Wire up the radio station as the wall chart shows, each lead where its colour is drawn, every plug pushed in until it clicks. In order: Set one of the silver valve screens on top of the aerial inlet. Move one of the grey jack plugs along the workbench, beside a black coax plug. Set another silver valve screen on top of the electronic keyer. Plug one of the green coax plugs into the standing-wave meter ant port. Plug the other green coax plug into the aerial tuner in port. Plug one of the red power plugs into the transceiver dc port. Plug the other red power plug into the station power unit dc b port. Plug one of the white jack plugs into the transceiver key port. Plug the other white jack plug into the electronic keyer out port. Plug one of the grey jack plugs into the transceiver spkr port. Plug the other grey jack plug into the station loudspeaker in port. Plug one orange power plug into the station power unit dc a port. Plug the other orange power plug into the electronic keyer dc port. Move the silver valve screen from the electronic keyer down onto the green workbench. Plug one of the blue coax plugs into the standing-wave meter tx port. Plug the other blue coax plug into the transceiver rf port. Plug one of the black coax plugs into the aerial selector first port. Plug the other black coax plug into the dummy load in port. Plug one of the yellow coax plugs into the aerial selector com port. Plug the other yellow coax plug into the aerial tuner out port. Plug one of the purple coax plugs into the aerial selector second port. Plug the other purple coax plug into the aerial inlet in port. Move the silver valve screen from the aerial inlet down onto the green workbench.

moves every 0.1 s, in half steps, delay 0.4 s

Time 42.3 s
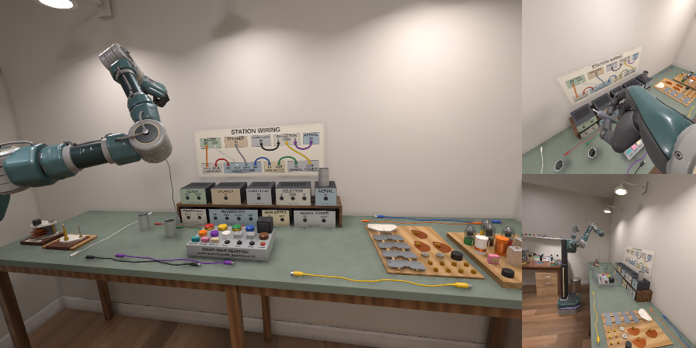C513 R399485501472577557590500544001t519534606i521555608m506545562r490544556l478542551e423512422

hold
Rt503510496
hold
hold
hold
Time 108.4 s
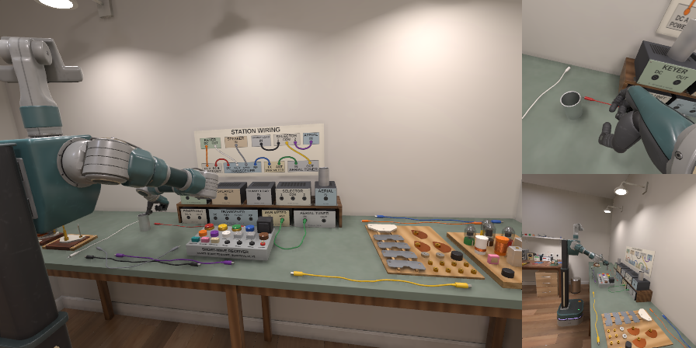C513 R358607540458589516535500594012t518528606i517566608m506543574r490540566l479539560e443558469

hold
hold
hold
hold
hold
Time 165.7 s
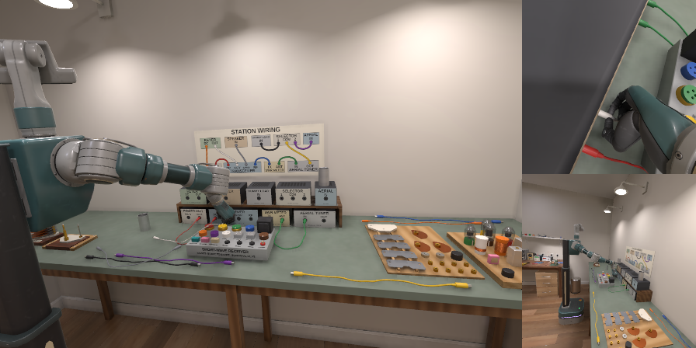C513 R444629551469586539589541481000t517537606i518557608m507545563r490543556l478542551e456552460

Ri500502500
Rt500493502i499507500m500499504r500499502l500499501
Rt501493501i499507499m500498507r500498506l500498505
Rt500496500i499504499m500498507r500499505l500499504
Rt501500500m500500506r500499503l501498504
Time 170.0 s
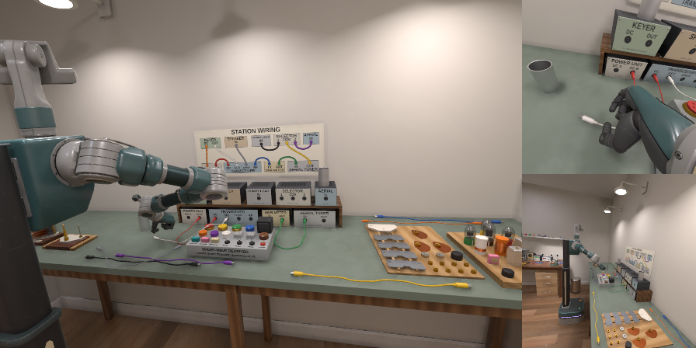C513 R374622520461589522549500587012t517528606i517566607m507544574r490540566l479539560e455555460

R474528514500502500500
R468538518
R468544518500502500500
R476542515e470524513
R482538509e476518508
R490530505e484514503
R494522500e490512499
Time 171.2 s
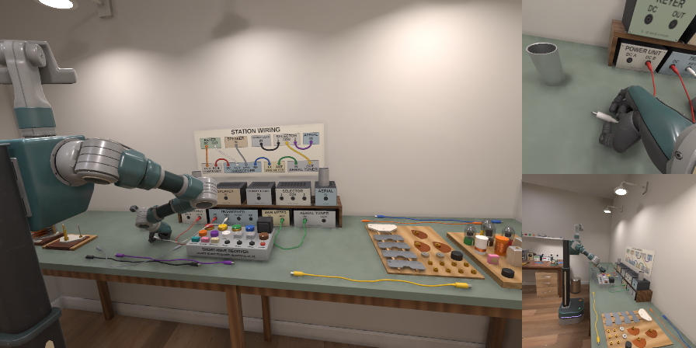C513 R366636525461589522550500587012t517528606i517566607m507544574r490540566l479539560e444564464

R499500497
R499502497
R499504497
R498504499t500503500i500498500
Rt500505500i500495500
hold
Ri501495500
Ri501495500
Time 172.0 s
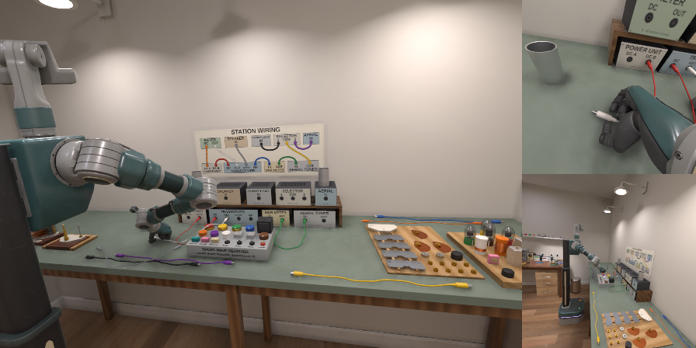C513 R366637525461589523550500587012t517528606i517566607m507544574r490540566l479539560e444564464

Rt500501500i501495500
Rt499502500i500495500
Rt500499500i499500500
Rt501509496i502492495m500500499r500500499l500500499
Rt502518489i504483488m500500497r500500497l501500497
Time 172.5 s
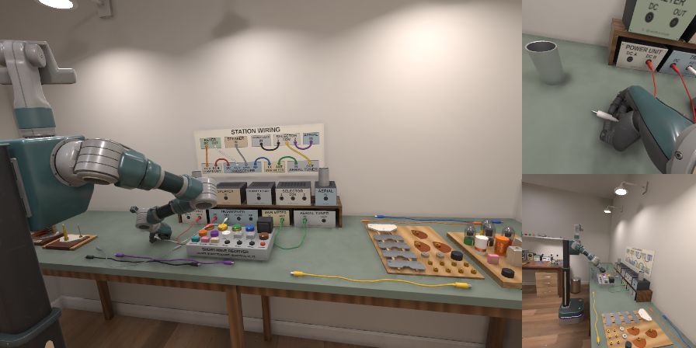C513 R366637525461589522550500587003t518533606i519558608m507544574r490540566l479539560e444564464

Rt503525484i505478483
R498502499t502520488i503481487m500500497r500500497l501501497
Rt502517491i504483490m500500497r500500497l501501497
Rt501512494i502487493m500500497
Rt501514492i503485491m500500497r499500497l500500498
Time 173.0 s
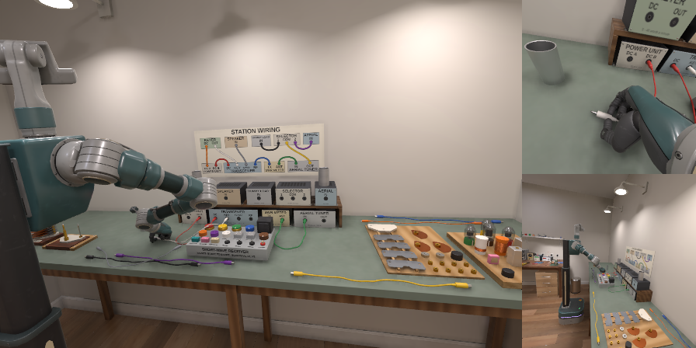C513 R366637525461589522550500587000t518536605i519556607m507544572r491540563l479539557e444564464

Rt502517490i504483489m500500497r499500497l500500498
Rt502520488i503481486m500500497l500500498
Rt503522486i505479485m500500497r500501498l500501498
Rt503524483i505477482m500500497
R498496499m500501498l500501499
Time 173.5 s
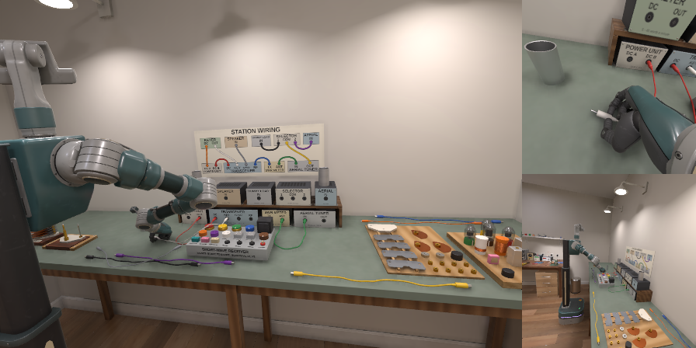C513 R366637525461589523550500587000t518536605i519556607m507544567r490540559l479540554e444564464

R499480497500502500500r500501499l500501499
R498462499499506502500t503522485i505478483m500501499
R497444501497520503500t502518489i504481487m500501498r500501499l500501499
R498432506492536504500t501514492i503485490r500501498l500501498e489484519
R502422513489546507500t501511493i503487492e482480528
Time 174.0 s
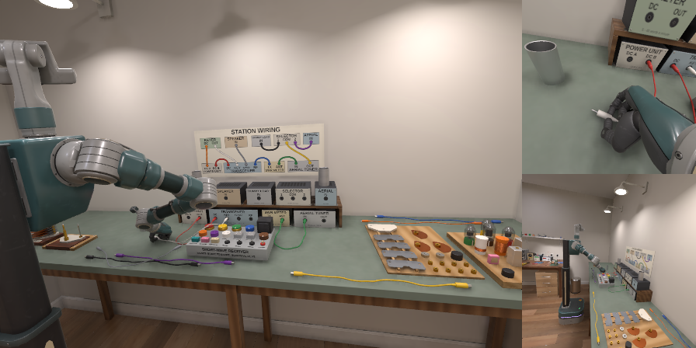C513 R366636525461589523550500586000t518536606i519556608m507545563r490541557l478541552e444564464

R510420525488552509500t501514491i503485490r499502499e479480529
R524426534490554509500t502517489i504483488m500499501l500500501e483482524
R538436543490554509500t502520487i504481486r500501501e486482521
R552450544492552512500t502519488e495482513
R566460542492552512500t502515491i503485490m500501499r500500499e502488505
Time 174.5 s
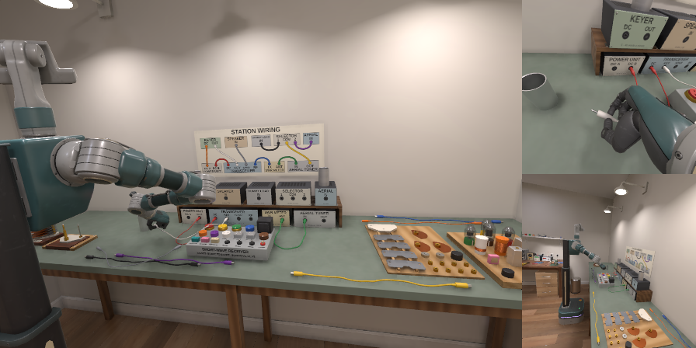C513 R367621528464589527571507570000t518536606i519556608m507546561r490542555l478542550e443561468

R577466536493554513500t501510494i502488493l500500499e510492497
R580470531495554513500r499500500l501500500e513494494
R583474523497552514500m500499501e519494490
R583474517497550514500e521494488
R577478510500546513500e519494488
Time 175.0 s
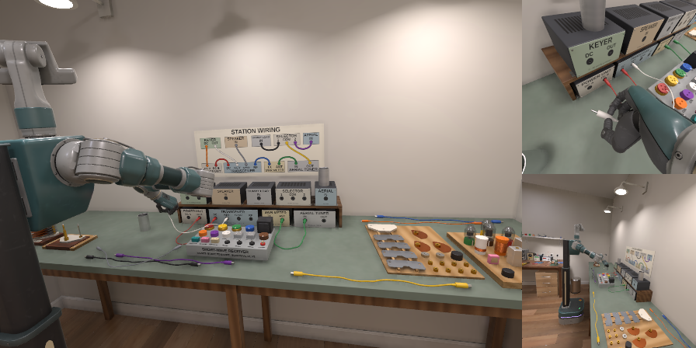C513 R380607539470589535593520530000t518536606i519556608m507546562r490543555l478542551e441557472

R565482508500540511500e516494491
R547496512500528506500
R528506518501516504500
R511508512
R501502504500502500500
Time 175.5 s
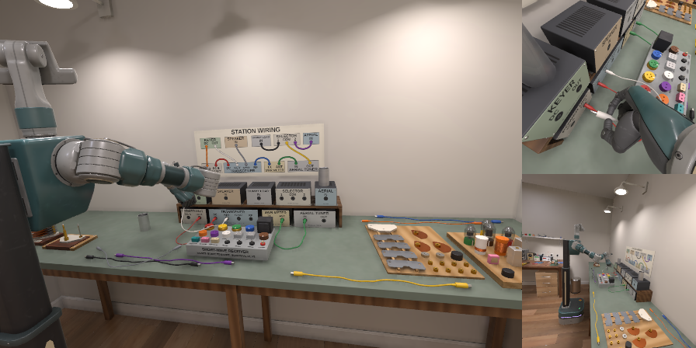C513 R401601545477586545594532487000t518535606i520556608m507545562r489543555l478542551e445555469

hold
hold
R499500497
hold
R498498499
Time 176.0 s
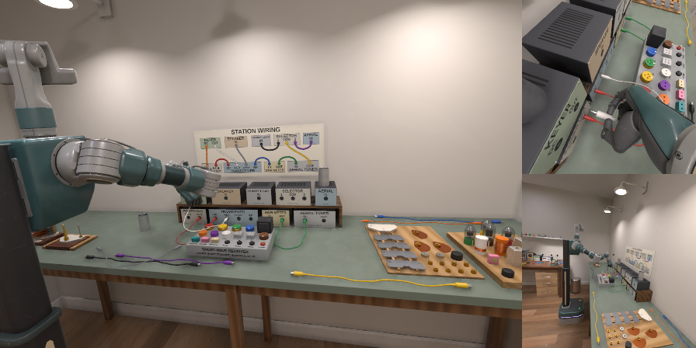C513 R407602548479586547591535477000t518535606i520556608m507545562r489543555l478542551e446555468

R500496513494498500500
R502496524489498502500
R503496529489498502500
R501498522491498501500
R501498515
R500498511t502511495
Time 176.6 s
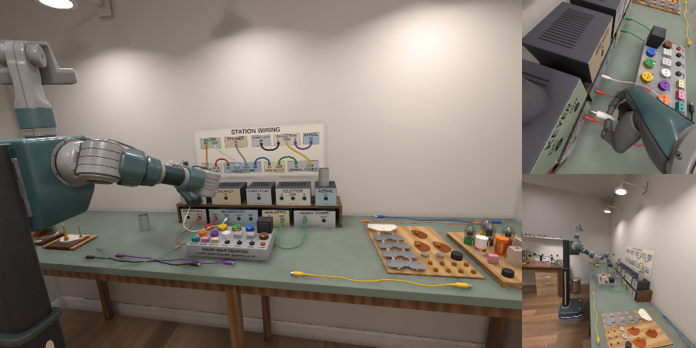C513 R407602548479587545591534477000t518535606i520556608m507545562r489543555l478542551e445555469

R499498508
R500498506
R499498504
R498498506t502513493i501488492l500499500
Rt503516491i502485490
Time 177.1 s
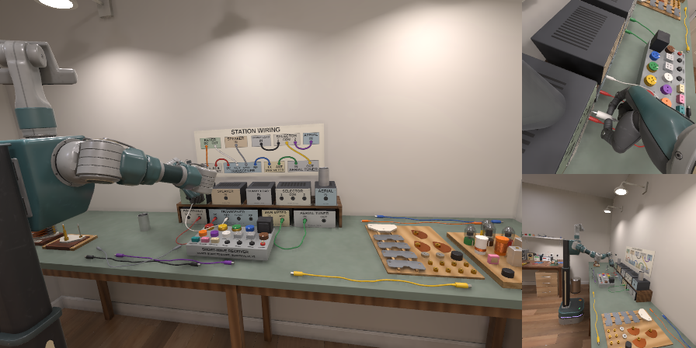C513 R408602554477589539591534476000t518535606i520556608m507545562r489543555l478542551e441553473

R497498501t503515492i502486490
Rt503513493i502488492
Rt502511494i502489493
hold
Rt502513493i502488491
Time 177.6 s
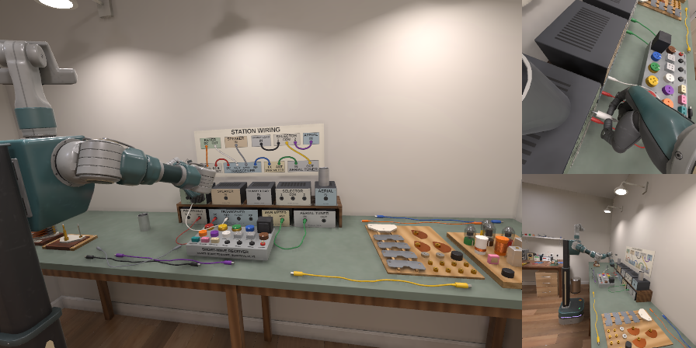C513 R408602556478589539591534476000t518535606i519556608m507545562r489543555l478542551e440553474

Rt502515492i499484488
Rt503518490i501482486
Rt503514493i502487492
Rt503511494i502489493
Rt503512494
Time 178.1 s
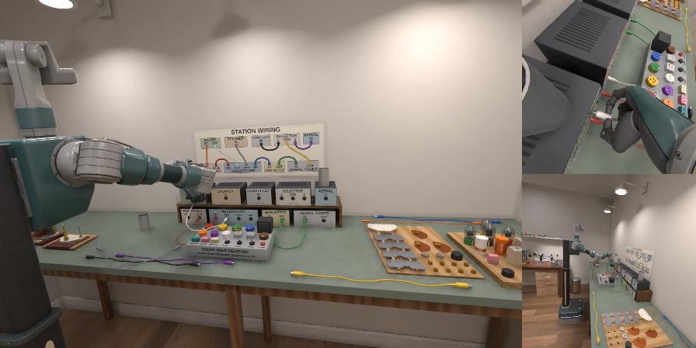C513 R409602555478589540591534475000t518535606i522556609m507545562r489543555l478542551e441553474

R497498501i501487491
R497498508t502516491i500484487
R499496510t503517490i501482486
R500498511t503516491i503485489
R500498511t504519489i504483488
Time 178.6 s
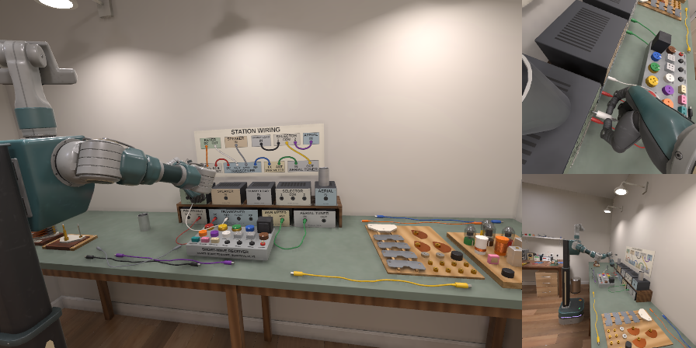C513 R409602555478589539591534476000t519535606i522556609m507545562r489543555l478542551e441553474

R500498511t504521487i505480485
R499496515t505523485i506478483
R500496517t505526482i506476480
Rt506526482
hold
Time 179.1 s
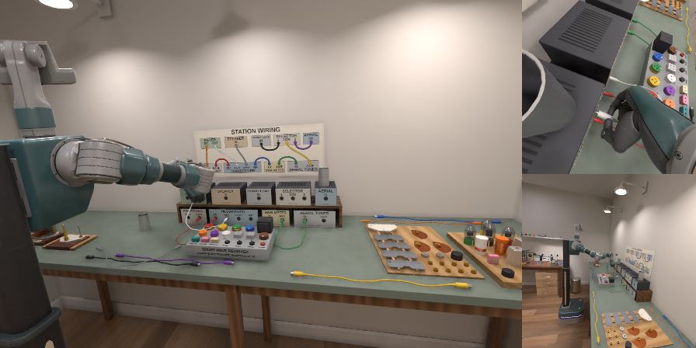C513 R409602557478589539591534476000t518535606i519556608m507545562r489543555l478542551e439552475

hold
R499498502t506523485i506477482
R501500498t503511494i503488493
Rt500500499i500499500
Rt500499500i500501500
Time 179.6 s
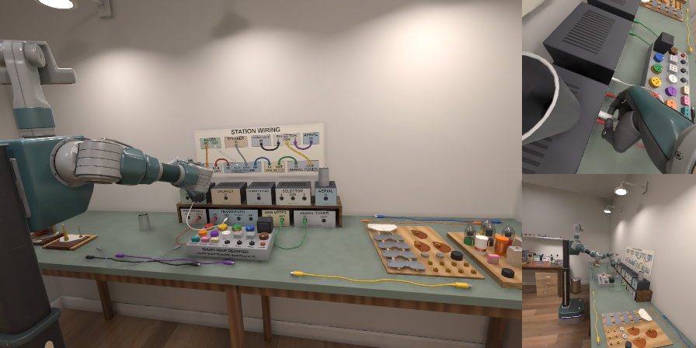C513 R409601559478589539591534476000t517536606i519556608m507545562r489543555l478542551e438552476

R498500499t500499500i500502500
Rt500497500i500502499
Rt500496501i499503500
Rt501492501i499508500m500499505r500498504l501499504
Rt501495501i499507500m500499506l501499503
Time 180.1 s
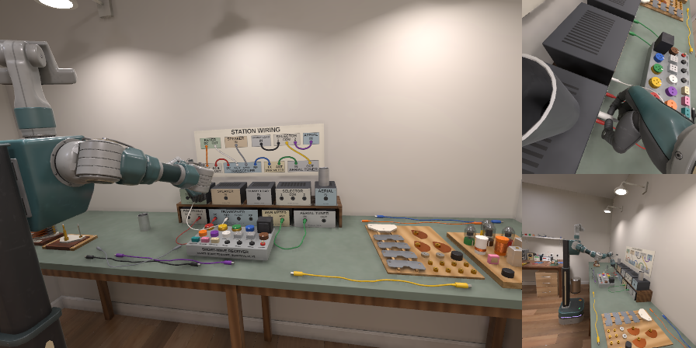C513 R409601559478589540591534476001t516535605i518557608m507545562r489543555l478542551e439552475

Rt501498500i500504500m500500506r501498507l501498506
R498498495m499500506r500500504l500499503
R498498495t500501500m499500506r500500504
Rr500500502l501500502
Rr500500502l501500502
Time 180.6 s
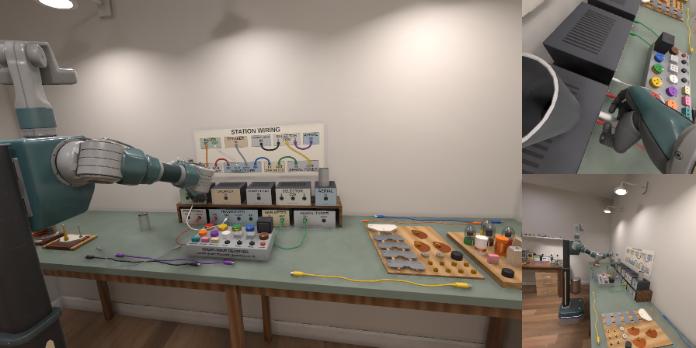C513 R409602559478589540591534476011t517528606i517565608m507544566r489542559l478541553e439552475

Rr500500502
Rl500500502
R489488488501496498500t500499500r500499501
R476468472501492498500r500499501e514486496
R455458459501484496500
R431462448501476492500
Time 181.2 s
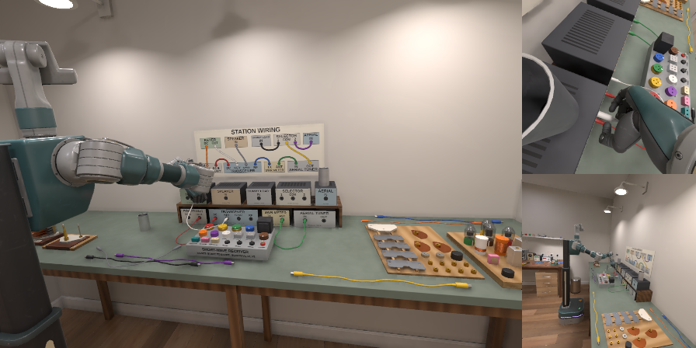C513 R409602558478589540591534476011t517529607i518566608m506544574r490541565l479539558e439552475

R414476444501470490500
R405480445501466490500
R405484445503466491500e483500511
R405486443503466491500e478500514
R407488444503468491500e473500516
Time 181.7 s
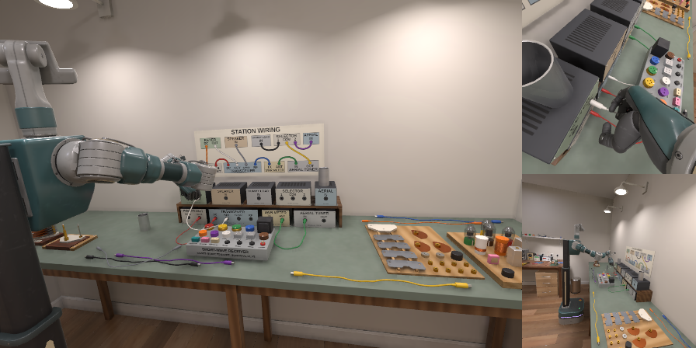C513 R401595551476589538594531486012t517528606i518566608m506544574r490540566l478539560e441550474

R405490445503468492500e468500518
R404494447505468493500e461502520
R405498445505466491500e457504519
R407510446507466492500e456510516
R409526447506466494500e455514514
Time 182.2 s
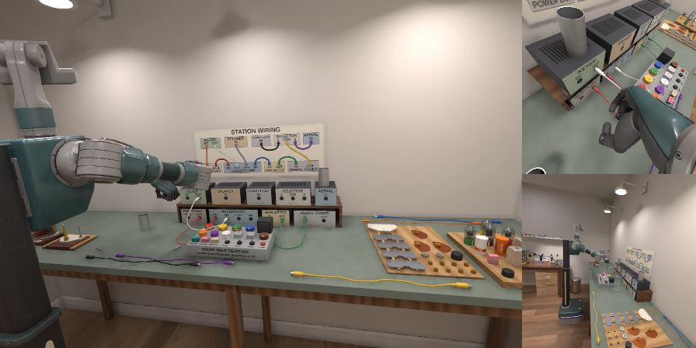C513 R375591535473591533596522517012t517528606i518566608m506544574r490540566l478539560e435551478

R414542450506468494500e454520509
R417550452506468494500e453522507
R419558454508466494500e454526503
R420562455508466494500e455526501
R422564456508466496500e456526499
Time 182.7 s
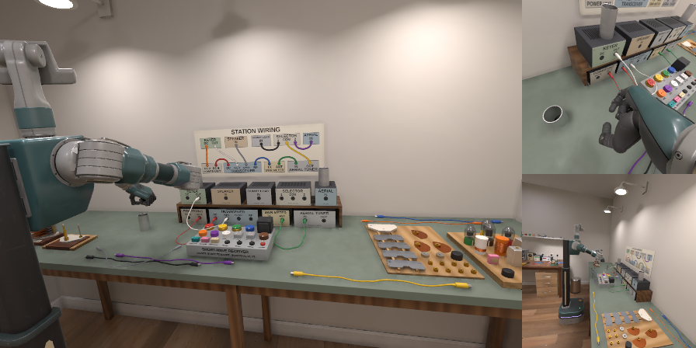C513 R354592523470591530589515543012t517528606i518566608m506544574r490540566l478539560e425552482

R425564454508466496500e454524499
R428562458508468496500e455524497
R431558461510470497500e456528493
R441550464507474498500e466540482
R453540471504478499500e480548474
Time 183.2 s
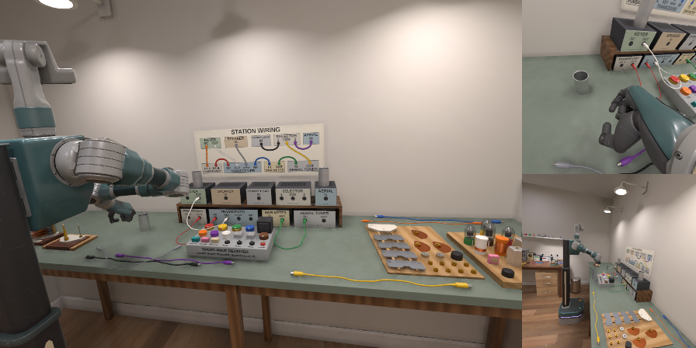C513 R332609510466590526571507570012t517528606i518566608m506544574r490540566l478539560e411560483

R469526480504486499500e489538477
R486512491
hold
hold
hold
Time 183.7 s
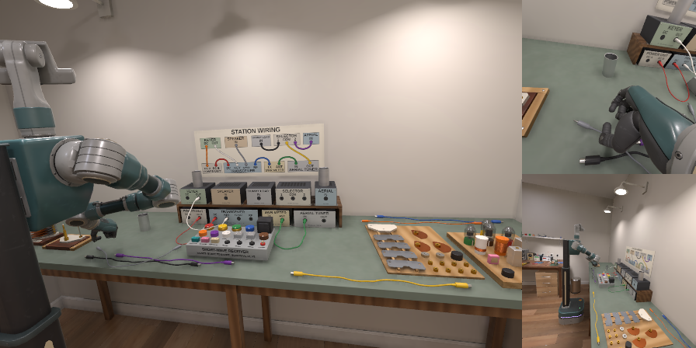C513 R317621501462589523553501585012t517528606i518566608m506544574r490540566l478539560e402569478

hold
R500500500
hold
hold
R500500500
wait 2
R487512506500504500500e489520488
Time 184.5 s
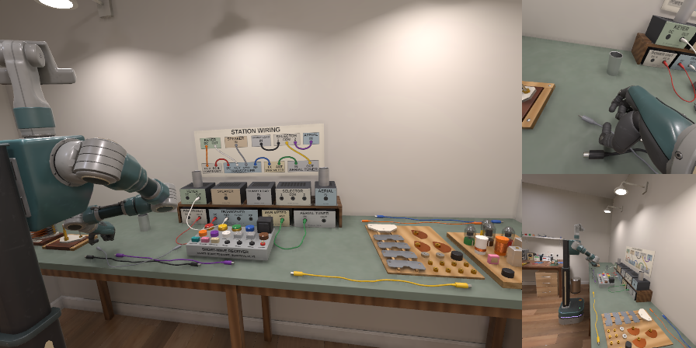C513 R316622501461589524552500585012t517528606i518566608m506544574r490540566l478539560e402570478

R474528514500508500500e473540474
R466540518500510500500e462550463
R468544518500512500500e461548461
R476542513e469544462
R484538509500504500500e478538465
R492530506e489528471
R495522502e493520478
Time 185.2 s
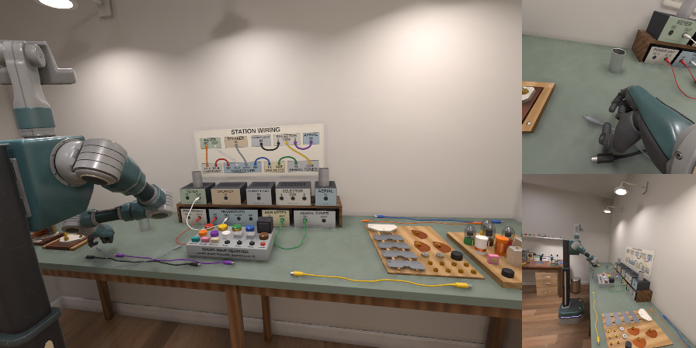C513 R312627504462589525556500583012t517528606i518566608m506544574r490540566l478539560e398576474

R496512499
R499504497
hold
hold
hold
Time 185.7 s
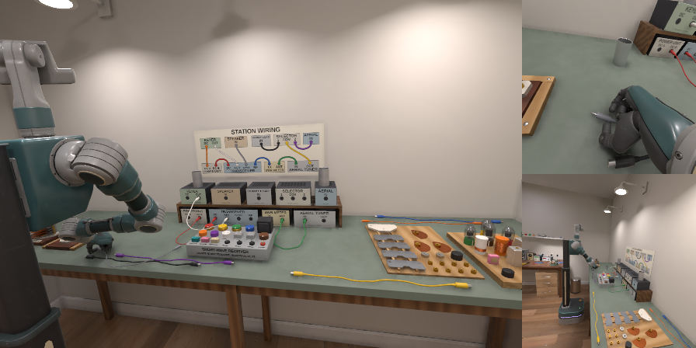C513 R308636507464589526559500581012t517528606i518566608m506544574r490540566l478539560e392585465

R501502498
hold
R501504498
Rt499505500i500495500
hold
R500502500i500495500
Ri501495500
Ri501495500
Rt500502501i501495500
Rt500503501i500495500
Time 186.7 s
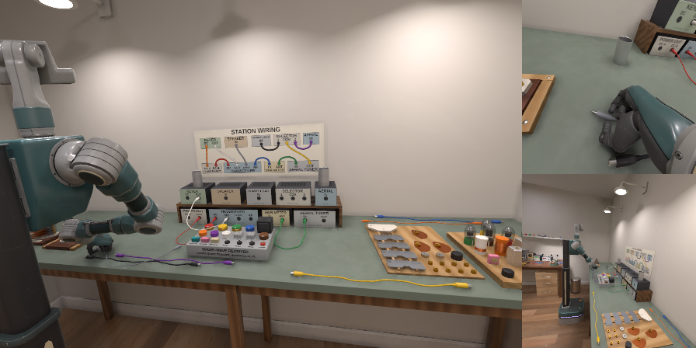C513 R308637506463589526559500581007t518531606i518562608m506544574r490540566l478539560e392585465

Rt500503498i500495497
Rt501514492i502487490m500500498r500500497l501500498
Rt503522485i505480483m500500497
Rt503522486i504480484m500500497r500500497l501500497
Rt503521487i503480486m500500497r500500497l501500497
